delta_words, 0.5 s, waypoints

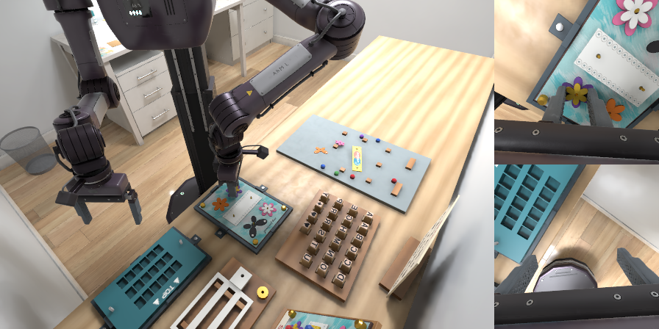R -348 536 356, -6 98 -17, -100 -6 0, 110. L -71 617 504, 0 100 0, -15 0 -99, 29. Base. Camera 646, -4 72 69, 100 5 0

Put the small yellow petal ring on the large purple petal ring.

R right 0 L right 0 open 15 B500500500
